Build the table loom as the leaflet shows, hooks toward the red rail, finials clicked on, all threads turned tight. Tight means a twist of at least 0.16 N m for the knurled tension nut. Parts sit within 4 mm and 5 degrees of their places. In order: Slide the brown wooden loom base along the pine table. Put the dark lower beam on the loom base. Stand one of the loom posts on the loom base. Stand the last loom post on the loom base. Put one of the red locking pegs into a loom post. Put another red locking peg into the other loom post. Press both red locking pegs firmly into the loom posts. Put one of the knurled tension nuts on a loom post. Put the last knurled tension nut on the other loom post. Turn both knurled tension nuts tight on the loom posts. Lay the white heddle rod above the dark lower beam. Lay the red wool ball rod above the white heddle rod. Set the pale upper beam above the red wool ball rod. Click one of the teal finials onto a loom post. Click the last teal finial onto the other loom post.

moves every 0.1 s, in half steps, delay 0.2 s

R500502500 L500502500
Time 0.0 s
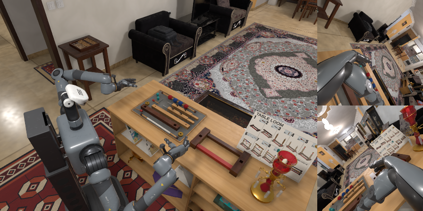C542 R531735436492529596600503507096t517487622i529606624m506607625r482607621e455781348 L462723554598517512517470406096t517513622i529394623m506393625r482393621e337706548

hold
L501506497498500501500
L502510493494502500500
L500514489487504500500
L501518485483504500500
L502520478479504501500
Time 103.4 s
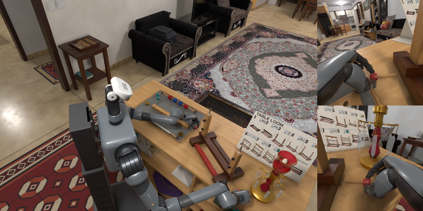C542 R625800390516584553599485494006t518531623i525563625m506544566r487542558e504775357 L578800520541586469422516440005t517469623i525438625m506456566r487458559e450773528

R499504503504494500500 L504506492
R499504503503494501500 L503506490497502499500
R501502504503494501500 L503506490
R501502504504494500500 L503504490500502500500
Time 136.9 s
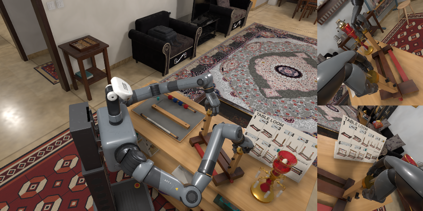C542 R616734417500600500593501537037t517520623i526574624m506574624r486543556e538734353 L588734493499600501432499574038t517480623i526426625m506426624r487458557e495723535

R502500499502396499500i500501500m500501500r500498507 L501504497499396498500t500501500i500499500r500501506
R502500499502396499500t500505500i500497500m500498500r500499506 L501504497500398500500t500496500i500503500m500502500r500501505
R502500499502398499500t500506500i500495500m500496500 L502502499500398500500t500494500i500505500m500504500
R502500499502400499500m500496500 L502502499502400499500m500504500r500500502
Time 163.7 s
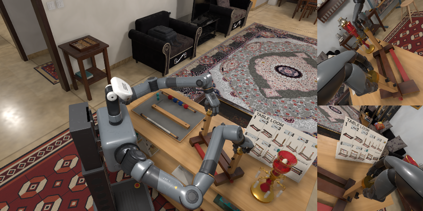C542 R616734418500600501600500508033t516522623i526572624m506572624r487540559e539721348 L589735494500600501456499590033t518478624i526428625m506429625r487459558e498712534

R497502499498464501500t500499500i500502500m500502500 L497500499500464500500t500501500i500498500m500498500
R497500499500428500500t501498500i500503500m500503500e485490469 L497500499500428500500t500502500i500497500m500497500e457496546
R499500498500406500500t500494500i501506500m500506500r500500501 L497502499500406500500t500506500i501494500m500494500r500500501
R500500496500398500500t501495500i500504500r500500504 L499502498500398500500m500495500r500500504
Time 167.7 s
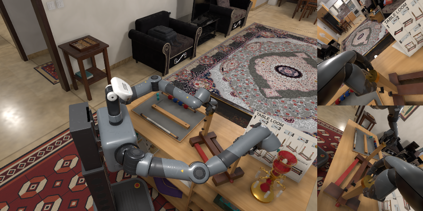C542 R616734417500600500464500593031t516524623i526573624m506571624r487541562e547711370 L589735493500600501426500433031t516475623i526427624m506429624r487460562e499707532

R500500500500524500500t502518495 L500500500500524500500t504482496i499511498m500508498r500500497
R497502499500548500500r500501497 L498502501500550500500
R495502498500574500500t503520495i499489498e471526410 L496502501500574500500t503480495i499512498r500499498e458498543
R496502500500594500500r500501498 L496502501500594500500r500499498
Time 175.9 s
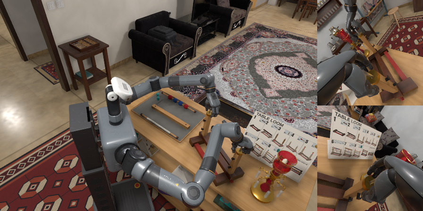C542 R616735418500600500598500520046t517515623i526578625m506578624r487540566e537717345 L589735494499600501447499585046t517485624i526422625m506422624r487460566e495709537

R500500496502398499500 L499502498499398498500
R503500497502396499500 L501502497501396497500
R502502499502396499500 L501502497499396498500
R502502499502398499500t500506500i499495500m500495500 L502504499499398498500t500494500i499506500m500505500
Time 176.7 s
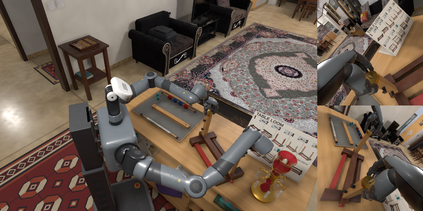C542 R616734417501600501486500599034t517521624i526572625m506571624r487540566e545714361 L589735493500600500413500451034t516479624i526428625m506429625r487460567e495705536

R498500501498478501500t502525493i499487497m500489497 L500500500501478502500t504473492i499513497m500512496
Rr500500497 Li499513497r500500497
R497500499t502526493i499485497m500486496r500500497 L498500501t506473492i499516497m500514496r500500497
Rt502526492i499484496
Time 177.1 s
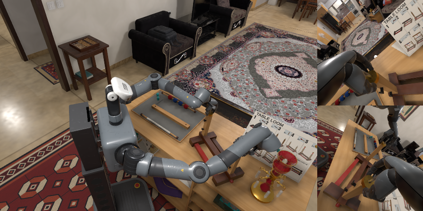C542 R616735417500600501464499593032t517524623i526572624m506572624r487540563e547711370 L589735493500600500425500433031t514476623i526428624m506428624r487460564e499703532

Rr500500497 Lr500500497
Lt507472491i499515496
hold
Rr500501498 Lt507473491r500499497
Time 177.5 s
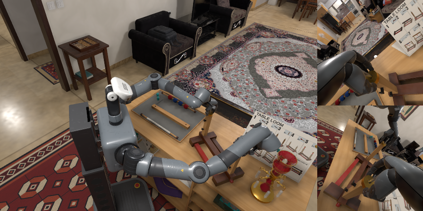C542 R616735417500600500464500593031t517524623i526572624m506571624r487540559e547711370 L589735493500600500425500434031t515477623i526429625m506429624r487460560e499703532

R500500500
hold
Rr500501499
Lt505472491m500512496r500498499
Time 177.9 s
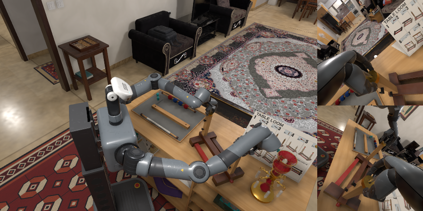C542 R616735417500600500464500593031t517524623i526572624m506571624r487541558e547711370 L589735493500600500425500434031t516477623i526429625m506430624r487459557e498703532

R497500499500504500500 L499500498500502500500
R497500499500524500500 L499500498500522500500
R497500499500548500500 L498500501500548500500
R497500499500574500500e471518410 L496502501500574500500
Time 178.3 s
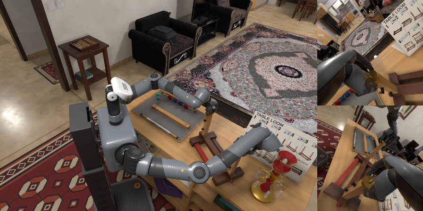C542 R616735417500600500472500596031t516524623i526571624m506571624r487542557e547712367 L589735493500600500421500439031t517477623i526429625m506430624r486457556e498703533

R496500501500594500500 L496502500500594500500t502473492m500510497
R496500501500602500500 L497500499498602501500
R496500501500602500500 L498500501498604501500t498473492m500508497
R498500501502602499500t507527492i499487497r500501499 L500502500500606500500
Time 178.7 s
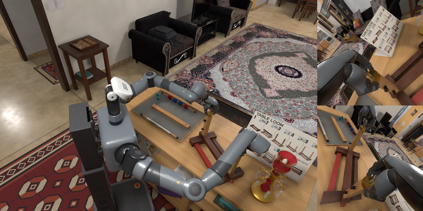C542 R616735417500600499537501593031t514524623i526571624m506571624r487542557e539716348 L588735493499600501400499500030t522477623i526428625m506432624r486457556e489706542

R498500501502598499500 L499500498500602500500t494475492
R499502498500478500500t511527491m500486495 L499502498500478500500m500504498
L499502496500434500500t497476493i498520495m500506498
Lt503478494i498521495m500505499
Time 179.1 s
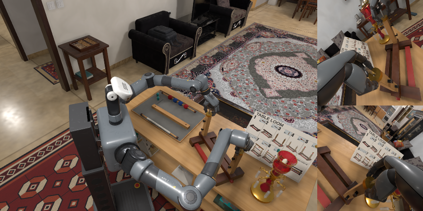C542 R616734418499600499572501569030t513523623i526569624m506572624r486543556e536715342 L588735494499600501410498544023t515472622i526427625m506438621r486457556e489707543

Lt508478494m500507498
Rt502526492
R500502500500506500500 Lt510481495i499514497m500503499
R498500501500522500500 L499502503t510486497i499511498m500501500
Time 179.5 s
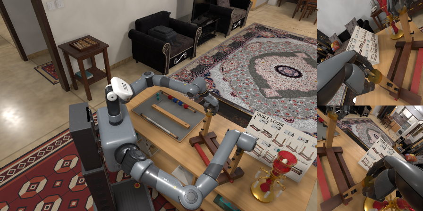C542 R616734417500600499561501579030t519524623i526571624m506571624r486543556e536715343 L589735494499600501404499529022t511473623i526429625m506439622r486457556e488707543

R496500501498540501500 Lt510489498i499510498m500499500
R496500501498562501500 Lt509491499i499509498m500498501
R498500501500572500500 Lt506493499m500496501
R499502498500500500500t511528492 L499502498t504494499i499508498
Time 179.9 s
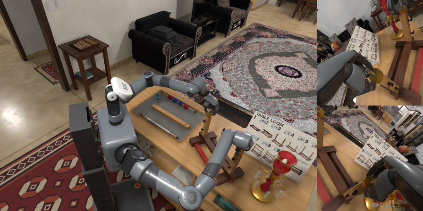C542 R615734418499600499581501558030t511524623i526569624m506572624r486543556e536715342 L588735495499600501404499528023t516473623i526429625m506438622r486457556e488707543

Rt512528492i499492498m500483495
Lt502494499i499508498
hold
Rt504526491m500484494
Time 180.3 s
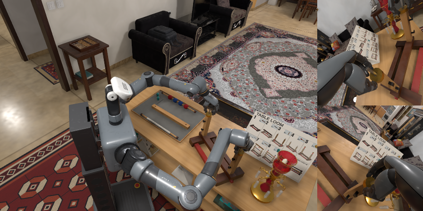C542 R615734417499600499581501559029t518524623i525568624m506572624r486543556e536715342 L589735495499600501404499528025t517474624i526430625m506435623r486457556e488707543

hold
R499502498500510500500t504524493i499492498m500485495 L499502496500510500500t503488497i499510498m500502499
R499502498500522500500 L499500496500522500500t503487497m500503499
R499502498500530500500 L498500494500530500500t503486497i499511498
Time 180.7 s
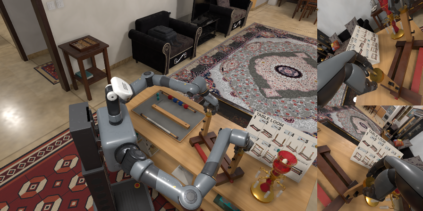C542 R615734417499600499583501556029t517524623i525568624m506572624r486543556e536715342 L589735495499600501405499531025t517474624i526430625m506435623r486457556e488707543

R501502497500534500500t505523493 L497500492500532500500t502487497m500502500
R501502497500526500500i500494498m500485495 L497500491500524500500t501489497i499511498
Rt506523493i500496499 L497500492500512500500t500491498i499510498m500500501
Rt504523493i500495499m500482494 Lt501494499
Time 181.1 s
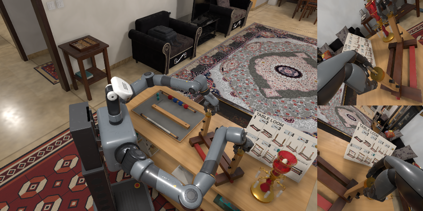C542 R616734418499600499592501538026t517526623i525565623m506572624r486543556e536715343 L588735494499600501413499549019t518470623i526431625m506438622r486457556e489708543

Lt502497500i499507499m500499501
Rt501523493i500495499m500481494 Lt502499500i500505499m500498501
Lt501499500i500503500m500499500
Rt501521493i500496499m500482494 Lt500499500i500500499m500501500
Rt501520494i500497499m500485495 Lt500500499i500499500m500500499
Rt500518495i500498500m500486496 L497502497t500501500i500498500m500499500
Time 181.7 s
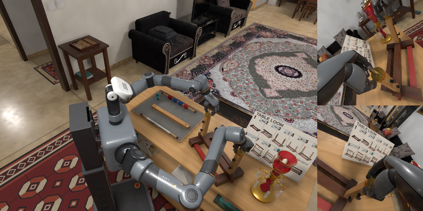C542 R616734418499600499593501537025t519527623i525564624m506572625r486543556e536715343 L588735494499600501414499550021t516471623i526430625m506437623r486457556e489708543

Rt500517496i500499500 Lt500502500i500498500m500497500
Rt500516496 Lt500504500i500497500m500496500
Rt500515496m500487496 Lt501511500i501492499m500489500r500502504
Ri500499500 Lt501514500i501490499m500488501r500503506
Rt499514496 Lt501511500i501494499r500502507
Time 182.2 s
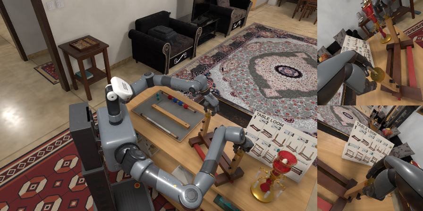C542 R615734418499600499593501537025t518527623i525564624m506573625r486543556e536715343 L588735494499600501414499551030t516476623i526426625m506432623r486457557e489708543

Rt499513496i501500500 Lt500504500i500499500m500495501r500501506
Rm500488496 Li500502500r500500505
Rt499513497
Rt499514497i500499500m500485495 L502502499500484500500
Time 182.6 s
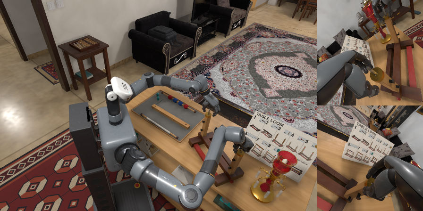C542 R615734418499600499593501537026t518526623i525565624m506573625r486543556e536715343 L588735494499600501414499551047t517485623i527421624m506423624r487460565e489708543

Rt499517495i500498499m500484494 L501502497500460500500i500501500
L499500496500434500500
Rt499517495 L499502498502410499500
L501502497501398497500
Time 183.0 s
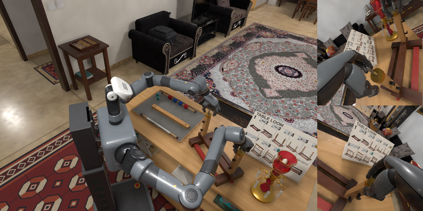C542 R615734418499600499593501537025t518526623i525564624m506572624r486543556e536715343 L588735494499600501403499524046t517485623i526422624m506422624r487459567e488707543

R500502496t499518495m500483494 L502502495501396497500e539480462
L502502495502394499500i499505500m500506500
L502502493502394499500t502499500i499511500m500511500
Rt499512497i501502501m500486495 L503502490502406499500t504498500i500502500m500502500e555484429
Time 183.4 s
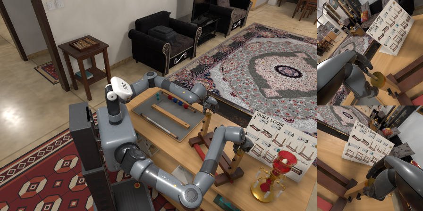C542 R615734418499600499593501537025t517527623i525564623m506572625r486543556e536715343 L588735495499600500415499448047t512487623i526423624m506423624r487459567e495704536

Ri501502501m500486496 L502502495503426501500t502488499i500502500m500501499r500500499e539470439
Rt498514496i501501501m500485495 L500502500503454501500t502477497i500505499m500505498r500500497e520466461
Rt499515495i500495498m500486495 L498500501502480499500t504468493i499512497m500512496
Rt499517495i500493498m500485495 Lt504472493r500500497
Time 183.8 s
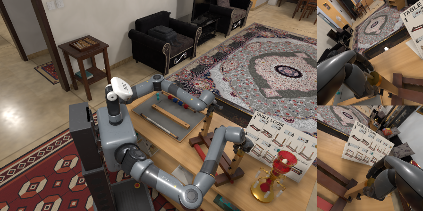C542 R615734418499600499593501537026t517526623i525566624m506572625r486543556e536715343 L589735493499600501455500411035t516480623i526429624m506429624r487459565e504700524

Ri500495499 L501502504t504473492i499515496m500509497r500500497
Rt499519494i500496499m500483494 Lt505473492i499516496
Rt499520494i500496499 L501502502501516502500r500500497
L501504502501542502500r500500497
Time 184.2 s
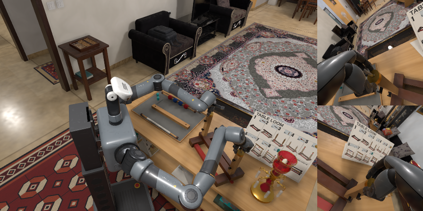C542 R615734418499600499593501537025t517526623i525563624m506572624r486543556e536715343 L588735493500600501457501410028t514477623i526429624m506435622r487459562e504699523

Rt498519495i500497499 L499504503498570501500
L498504501498592501500m500506498r500499497
L499504498500588500500i499518496m500503500e450502557
Rt499518495m500484495 L501502497500466500500t503478493i498520495m500504499
